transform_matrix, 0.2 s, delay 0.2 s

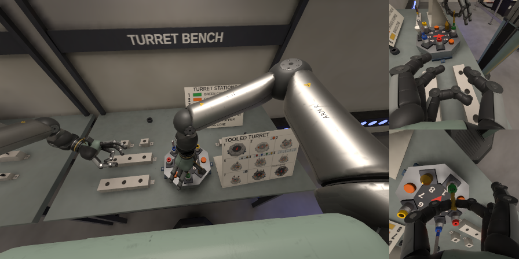R 370 10 169, -6 4 -100, -72 69 7, 4, tips 0 -13 129, 23 78 145, 0 9 130, -23 78 145. L 446 330 198, -22 -86 -46, -97 26 -1, 36, tips 0 28 145, 23 -51 147, 0 -26 146, -23 22 97. Base. Head -5 50. Camera 132 -4 751, 64 -6 -77, -9 -100 0
right matrix: -0.694 -0.717 -0.061 0.370 -0.720 0.693 0.039 0.010 0.014 0.071 -0.997 0.169; gripper: 0.004; thumb: 0.000 -0.013 0.129; index: 0.023 0.078 0.145; middle: 0.000 0.009 0.130; ring: -0.023 0.078 0.145
left matrix: -0.131 -0.966 -0.224 0.446 -0.446 0.259 -0.857 0.330 0.885 -0.012 -0.465 0.198; gripper: 0.036; thumb: 0.000 0.028 0.145; index: 0.023 -0.051 0.147; middle: 0.000 -0.026 0.146; ring: -0.023 0.022 0.097
base: 0.000 0.000 0.000
head: -0.086 0.872

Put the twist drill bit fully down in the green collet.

right matrix: -0.700 -0.711 -0.062 0.369 -0.714 0.699 0.038 0.009 0.016 0.071 -0.997 0.167; gripper: 0.007; thumb: 0.000 -0.015 0.129; middle: 0.000 0.011 0.130
left matrix: -0.131 -0.966 -0.224 0.446 -0.448 0.259 -0.856 0.329 0.885 -0.012 -0.466 0.198; thumb: 0.000 0.028 0.144
head: -0.084 0.872
